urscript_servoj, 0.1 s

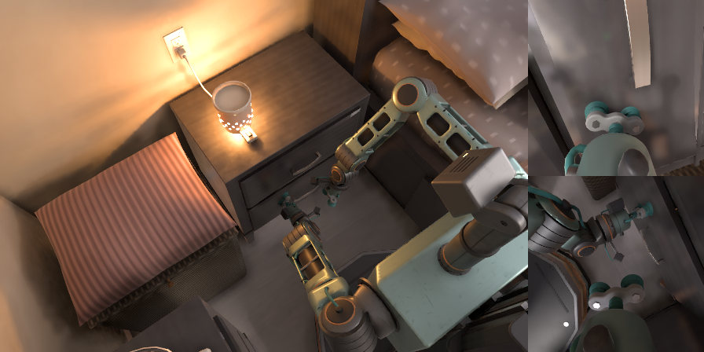R joints 98 6 40 101 29 5 105, 469 -49 258, 8 20 -98, 97 -26 2, 40. L joints 53 -11 16 40 -1 68 43, 618 60 123, 99 -4 -16, -13 45 -88, 40. Torso joints 383. Camera 42 390 1595, 42 -19 -88, -55 -83 -8
servoj([1.7082, 0.1117, 0.6914, 1.7587, 0.5011, 0.0846, 1.8294]) # right
rq_move(0) # right
servoj([0.9278, -0.1869, 0.2774, 0.6980, -0.0199, 1.1919, 0.7522]) # left
rq_move(0) # left
set_torso([0.383])

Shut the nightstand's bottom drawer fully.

servoj([0.9268, -0.1868, 0.2787, 0.6890, -0.0192, 1.1818, 0.7526]) # left
